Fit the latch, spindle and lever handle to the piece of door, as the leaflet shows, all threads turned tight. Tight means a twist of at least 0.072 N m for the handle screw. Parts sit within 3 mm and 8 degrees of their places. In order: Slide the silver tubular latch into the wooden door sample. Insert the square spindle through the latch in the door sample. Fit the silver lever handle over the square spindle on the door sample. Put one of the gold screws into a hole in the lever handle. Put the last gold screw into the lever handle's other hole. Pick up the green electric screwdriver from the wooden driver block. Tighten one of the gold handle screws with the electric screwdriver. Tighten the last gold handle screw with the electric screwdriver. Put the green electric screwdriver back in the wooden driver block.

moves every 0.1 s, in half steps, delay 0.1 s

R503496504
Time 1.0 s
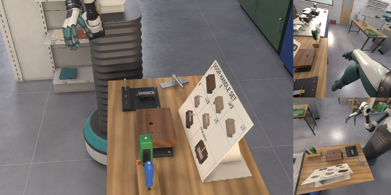C537 R427670579540590480462497408096t515488623i521606624m504606625r487607622l472604602e427693655

R503490504
R501476503e498480499
R501462503e496464503
R503454504e497456505
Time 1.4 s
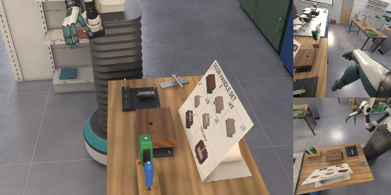C537 R427667579540590480462497408096t515488623i521606624m504606625r487607622l472604602e427691655

R503468504e497468505
R504484502
hold
hold
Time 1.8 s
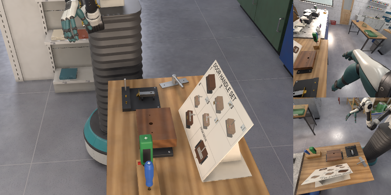C537 R427662579540590480462497408096t515488623i521606624m504606625r487607622l472604602e427684656

hold
hold
hold
hold
Ri501500500m501500500r500484501l500495502
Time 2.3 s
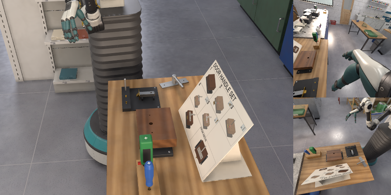C537 R427661579540590480462497408096t515488623i521606624m504606625r487607622l472604602e427684656

Ri502500500r500456492l502471507
Rm502500500r502438465l506442491
Ri502500500r503452448l507441463
Rr502478457l505467455
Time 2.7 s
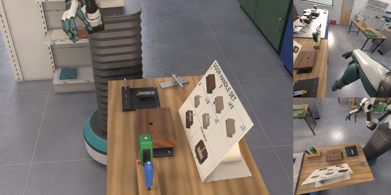C537 R427661579540590480462497408096t515488623i523605624m506606625r489543590l478546594e427684656

Rl501493466
Rr500500495l500500489
Rr500500498l500500496
Rr500500498l500500498 B500499503
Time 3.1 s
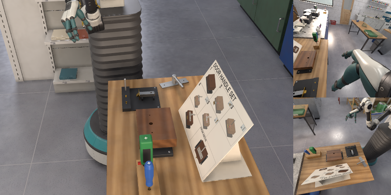C537 R427661579540590480462497408096t515488623i524605624m506606625r490539569l479538562e427684656

Rl501500498 B499497510
R501496503r500500498l501500499 B497494518
Rr500501499 B496491526
Rr500501499 B496488534
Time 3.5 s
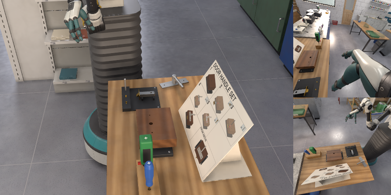C537 R432661579541590482466497406096t515488623i524605624m506606625r490539567l479539560e428684655

B495485541
B494483548
B493480555
B492478560
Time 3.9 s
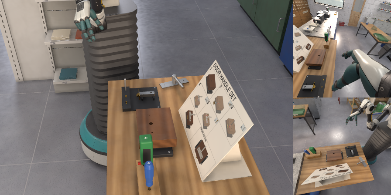C537 R445661580543590488480497402096t515488623i524605624m506606625r490540566l479539560e430684654

B492476566
B492475570
B491474575
B491473578
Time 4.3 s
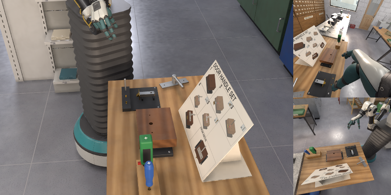C537 R462661584544590496498497400096t515488623i524605624m506606625r490540566l479539560e433684654

B491471581
B491471581
B490470584
B490470583
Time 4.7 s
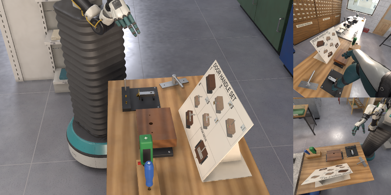C537 R483661593544590507522497403096t515488623i524605624m506606625r490540566l479539560e438684655

B491470582
B491471581
B491473578
B491474575
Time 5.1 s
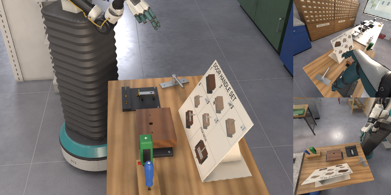C537 R501661608541590518546497411096t515488623i524605624m506606625r490540566l479539560e442684657

B492475571
B492476566
B493478561
B493481555
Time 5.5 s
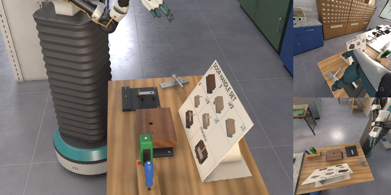C537 R513661624536590526564497423096t515488623i524605624m506606625r490540566l479539560e446684659

B494483548
B495485542
B496488534
B496491527
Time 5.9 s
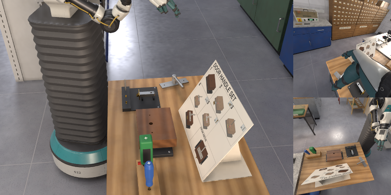C537 R520661636532590531574497433096t515488623i524605624m506606625r490540566l479539560e448684662

B497493519
B499496511
hold
hold
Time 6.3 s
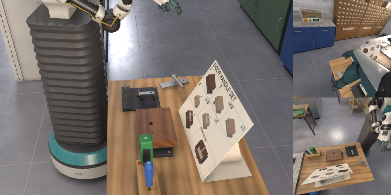C537 R521661640531590532577497436096t515488623i524605624m506606625r490540566l479539560e448684663

hold
hold
hold
hold
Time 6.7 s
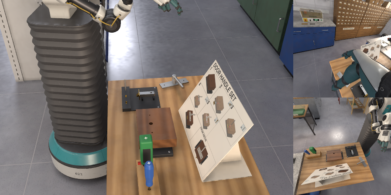C537 R521661640531590532577497436096t515488623i524605624m506606625r490540566l479539560e448684662

hold
hold
hold
R496502498500502500500
R493516483501508503500
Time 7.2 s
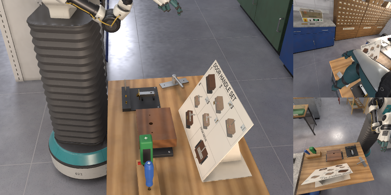C537 R521662639531590532577497436096t515488623i524605624m506606625r490540566l479539560e448685662

R487540461503518506500
R481566439505528507500
R469584419506536510500
R457596404503542511500
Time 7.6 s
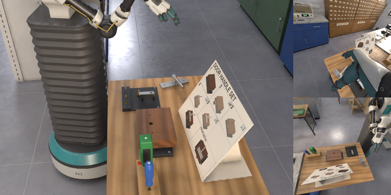C537 R518675627531590530563504422096t515488623i524605624m506606625r490540566l479539560e441693653

R444600394501546510500
R434600391500548509500
R429590393495548509500
R426576403492542507500
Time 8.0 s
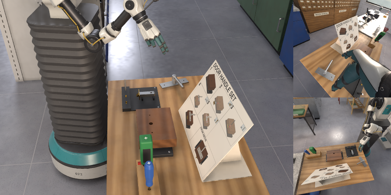C537 R507694605533592520537507407096t515488623i524605624m506606625r490540566l479539560e428702641

R431558417491536504500
R441542433492528502500
R453528449492520502500
R468516467493514501500
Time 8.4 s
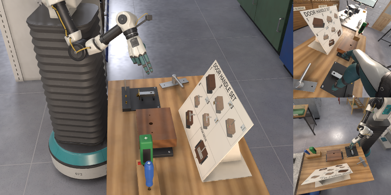C537 R492707586534594505511502401096t515488623i524605624m506606625r490540566l479539560e408707625

R485506485
hold
hold
hold
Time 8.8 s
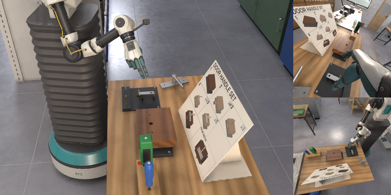C537 R490709584534594503508500400096t515488623i524605624m506606625r490540566l479539560e405707624

hold
hold
R497494505
hold
hold
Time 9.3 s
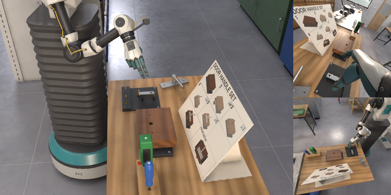C537 R490708584534594503508500400096t515488623i524605624m506606625r490540566l479539560e406707624

hold
R503518504t500505501i500493501m500494500
R504542505t500512501i500485501m500488500
R505570507t500512501i500486501m500488500
R507586508t500513500i500489500m500488500
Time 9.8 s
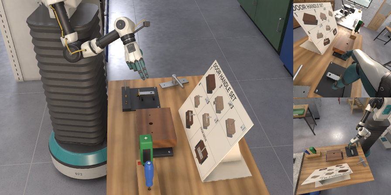C537 R491715585534594503508500400085t515496624i524594626m506598625r490540566l479539560e403709627

R507592508500502500500t500512500i500489500m500488500
R505586507t500513500i500489500m500488500
R503564506t500513500i500489500m500488500
R500544504t500511500i500495500m500488500
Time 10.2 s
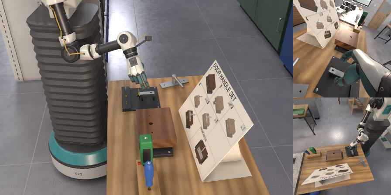C537 R492734586534594503508500400056t515511624i524581626m506583625r490540566l479539560e399712633

R499518502t500503500i500495500m500495500
Rt500502500i500496500m500496500
Rt500499500i500498500m500499500
Rt500505499i500497499m500496499r500500499l500501499
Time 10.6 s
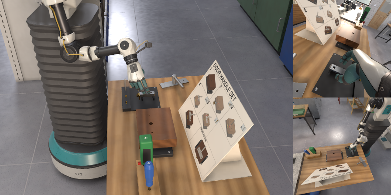C537 R492738586534594503508500400042t515518624i524574626m506575625r490540566l479539560e399712633

R499498502t499500500i500499500m500499500
R499510502t500505499i500497499m500497499l500500499
R500524500t500500501i500501500m500501500l500500501
R500528500t500501500
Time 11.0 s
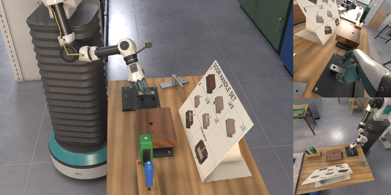C537 R492740586534594503508500400036t515521624i524572625m506572625r490540566l479539559e398713634

R497526501
R499514502
hold
R501496503
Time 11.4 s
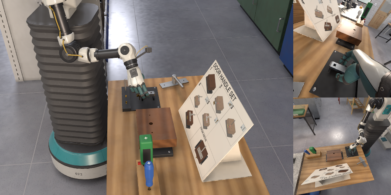C537 R492745586534594503508500400038t515521624i524573625m506573625r490540566l479539560e398713634

hold
Rt500504500i500496500m500496500
hold
Rt500504500i500496500m500496500
Rt500503500i500496500m500496500
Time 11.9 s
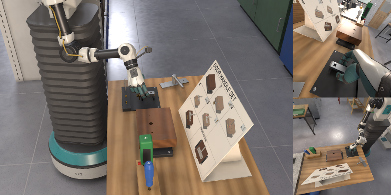C537 R492745586534594503508500400030t515524624i524569625m506569625r490540566l479539560e398713634

Rt500503500i500496500m500496500
Rt500503500i500496500m500496500
Rt500503500i500496500m500496500
Rt500504500i500496500m500496500
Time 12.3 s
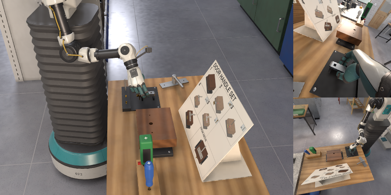C537 R492745586534594503508500400023t515527624i524565625m506565625r490540566l479539560e398713634

Ri500496500m500496500
Rt500499500i500495500m500501500
Rt500504499i499498499m500499499l500500499
Rt501511497i499497498m500496498r500501498l500500497
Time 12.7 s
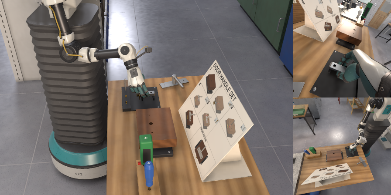C537 R492745586534594503508500400020t515527625i524562626m506563625r490540566l479539560e398713634

Rt501516496i499496498m500494498r500500497l501500497
Rt501514496i499495498r500500497
Ri499493498m500494498r500500497l501501498
Rr500500497l501500498
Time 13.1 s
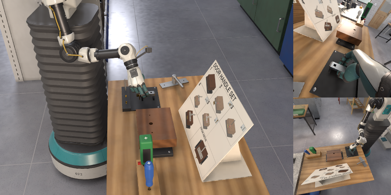C537 R492745586534594503508500400017t515530624i524563625m506563625r490540561l479540556e398713634

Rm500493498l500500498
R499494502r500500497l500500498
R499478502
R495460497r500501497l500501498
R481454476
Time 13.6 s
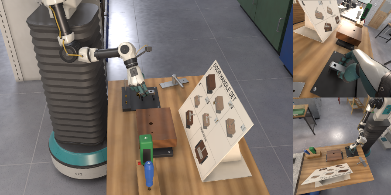C537 R492741585534594503508500400017t515530624i524562625m507563625r490540559l479540553e398713633

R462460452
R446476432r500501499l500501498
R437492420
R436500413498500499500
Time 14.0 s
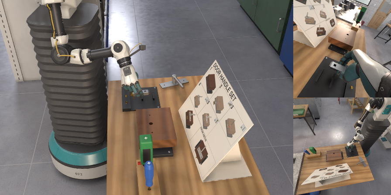C537 R483737574534594503508500400017t515530624i524562625m507563625r490541557l478541552e390710622

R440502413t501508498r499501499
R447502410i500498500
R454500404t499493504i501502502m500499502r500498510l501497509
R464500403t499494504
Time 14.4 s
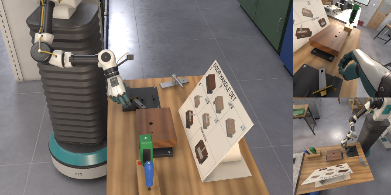C537 R470738551534594502508500400000t516542621i523556624m506556623r490541558l478541552e372691596

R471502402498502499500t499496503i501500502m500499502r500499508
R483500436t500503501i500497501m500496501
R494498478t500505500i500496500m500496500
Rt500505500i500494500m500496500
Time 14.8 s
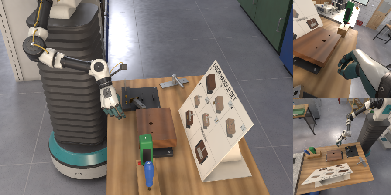C537 R466738537535594502507499400000t515540625i524555626m506553626r490540566l479539560e371683589

Rt500505499i500497499m500498499
R503496504500502500500t500504498i499498499r500500499l500501499
R506496510499508502500t500496500i500506500m500506500
R512494520495514504500t500484501i501514501m500516501r501500500
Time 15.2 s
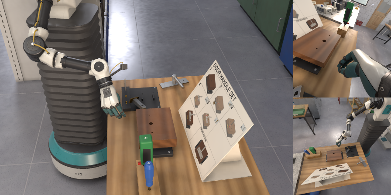C537 R466738538535594501506499400000t515542624i524553625m506552625r490540566l479539559e371684589

R522490535494522506500t500479500i500517500m500520500r500500501l500500501
R528488545493530508500t500483500i500515500
R532488549493534510500
R534488550493534510500m500503500
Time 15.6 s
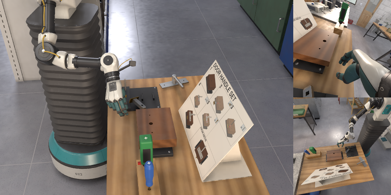C537 R471736546529595490484494401035t515522624i524572626m506572625r490540566l478539560e385699603

R532488549493534510500
R531488547491536509500
R533488548491536509500
R532488549493534510500
